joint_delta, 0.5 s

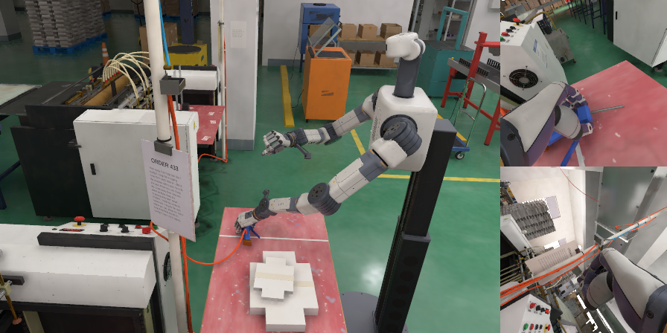R joints 41 22 -59 106 -2 -12 18, 562 119 1272, 74 55 -39, -5 62 78, 0, tips 21 44 80, 18 47 124, 6 44 74, -10 40 66, -22 39 60. L joints 44 12 -78 46 21 -24 78, 639 52 839, 3 -34 -94, -99 -10 0, 34, tips 15 -21 124, 20 -69 125, 3 -71 125, -12 -63 122, -27 -88 110. Torso joints 927. Base. Camera 368 1502 1957, 16 -87 -47, -98 -19 2

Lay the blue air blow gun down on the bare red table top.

Rt500500500i500501501m500500501r500500500l500500500 L497483499463503520492485t500467489i500519494m501512495r500504499l500499500 B500500500
